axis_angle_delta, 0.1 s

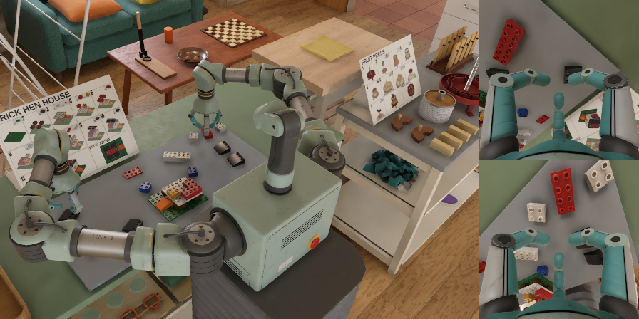R 595 -259 923, -1 0 -100, -92 -39 1, 32, tips 0 -24 133, 21 12 132, -21 12 133. L 533 316 951, 0 0 -100, 43 90 0, 32, tips 0 24 132, 21 -12 132, -20 -12 132. Base. Camera -456 632 1965, 53 -54 -65, -68 -73 6

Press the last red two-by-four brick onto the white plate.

right position: 2.9 -3.2 -1.6; rotation: -0.04 -0.03 1.00 9.5; gripper: 3.2; thumb: 0.0 0.0 0.0; index: 0.1 0.0 0.0; middle: -0.1 0.0 0.0
left position: 0.0 0.0 0.0; gripper: 3.2; thumb: 0.0 0.0 0.0; index: -0.1 0.0 0.0; middle: 0.0 0.0 0.0
base: 0.0 0.0 0.0
